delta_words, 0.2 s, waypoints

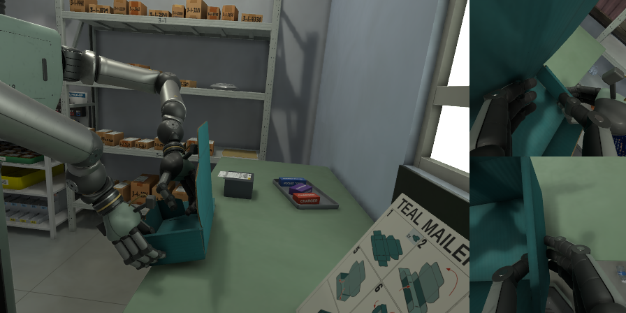R -160 389 595, 59 81 6, -1 8 -100, 3, tips 0 -18 145, 23 2 146, 0 3 145, -23 4 145. L -107 289 670, 30 65 -70, -78 -26 -57, 35, tips 0 27 145, 23 -26 146, 0 -26 147, -23 -26 146. Base. Camera 1218, 2 23 97, 100 -7 0

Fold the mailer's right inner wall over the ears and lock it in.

R right 0 tipaway 0 close 3t500526486i500485492m500488494r500487494 L right 3 up 5 near 19 tipnear 9 ccw 2 tipright 2 open 1t500500500i500500500m500500500r500500500 B500500500
